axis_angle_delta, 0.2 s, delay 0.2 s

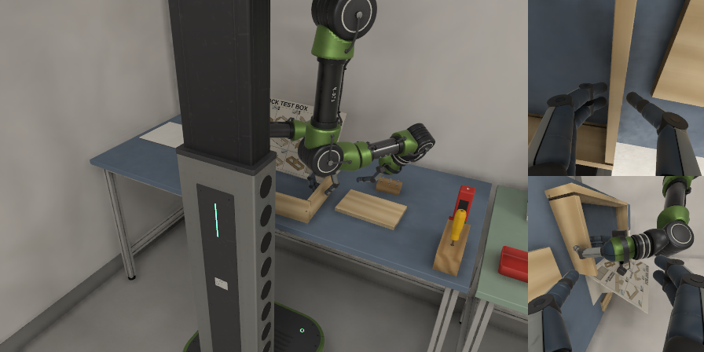R 336 -222 208, 4 94 -33, 0 33 94, 106, tips 0 -62 145, 12 61 147, -12 61 147. L 334 -100 65, -1 10 -99, 3 -99 -10, 26, tips 0 23 145, 12 -20 147, -12 -20 146. Base. Camera -930 -599 905, 74 44 -50, 51 -86 -1

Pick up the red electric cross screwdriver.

right position: 0.0 0.0 0.0; gripper: 10.5; thumb: 0.0 0.0 0.0; index: 0.0 0.0 0.0; middle: 0.0 0.0 0.0
left position: 0.0 0.0 0.5; gripper: 3.6; thumb: 0.0 0.4 0.0; index: 0.0 -0.6 0.0; middle: 0.0 -0.6 0.0
base: 0.0 0.0 0.0
